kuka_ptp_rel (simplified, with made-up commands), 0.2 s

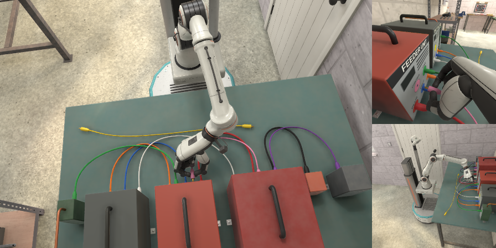R joints -7 23 86 -71 71 116, 774 -77 903, 53 -5 -85, -9 -100 0, 1, tips 24 49 154, 26 80 156, 9 64 89, -14 61 80, -31 60 72. Torso joints 310. Base. Camera 1034 -56 2021, -40 -1 -92, 13 99 -7

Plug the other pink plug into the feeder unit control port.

PTP_REL {A1 0.25, A2 2.05, A3 -3.13, A4 0.27, A5 0.59, A6 -1.31}
GRIP(0.0)
